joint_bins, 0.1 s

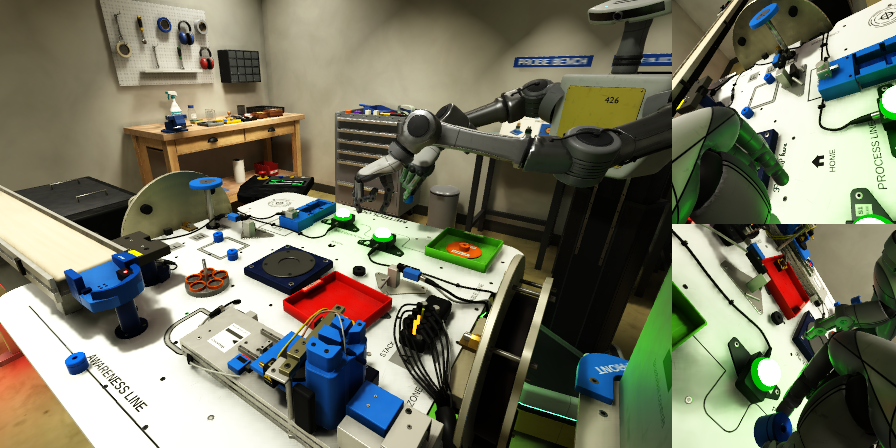R joints 59 41 -57 114 34 -85 37, 678 -104 123, 19 -29 -94, 84 54 1, 12, tips 15 31 134, 16 70 136, 7 48 68, -11 47 60. L joints 76 16 -54 57 53 -64 26, 837 -38 126, 0 0 -100, -88 47 0, 26, tips 14 -22 134, 16 -80 136, 7 -47 80, -11 -44 72. Torso joints 711. Base. Camera 1232 710 450, -34 -85 -40, -93 37 0

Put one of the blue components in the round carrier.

128 128 128 128 128 128 128 0 128 128 128 128 128 128 128 128 128 128 128 128 128 128 128 128 128 128 128 63 128 128 128 128 128 128 128 128 128 128 128 128 128 133 125 129
